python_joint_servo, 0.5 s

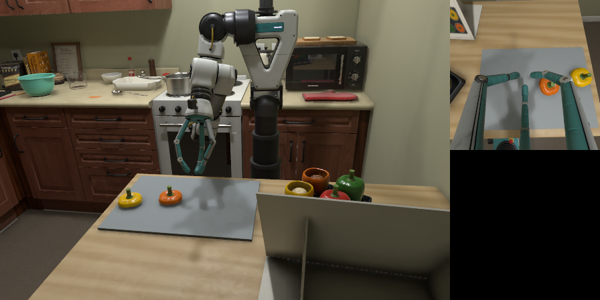R joints 13 9 -15 132 -1 -112 143, 530 -236 120, 53 -7 -84, -53 -80 -27, 28, tips 0 -20 200, 17 10 200, -18 10 200. Torso joints 454. Base. Camera 1356 -89 544, -91 -7 -40, -5 100 -4
arm.servo_j([0.219, 0.162, -0.258, 2.306, -0.010, -1.947, 2.501])
arm.gripper.move(0.028)
arm.move_thumb(0.000, -0.020, 0.200)
arm.move_index(0.017, 0.010, 0.200)
arm.move_middle(-0.018, 0.010, 0.200)
torso.move(0.454)
base.move(0.000, 0.000, 0.000)

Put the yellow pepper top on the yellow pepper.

arm.servo_j([0.154, 0.269, 0.020, 2.257, 0.089, -1.850, 2.465])
arm.move_thumb(0.000, -0.020, 0.199)
arm.move_index(0.018, 0.010, 0.199)
arm.move_middle(-0.018, 0.011, 0.200)
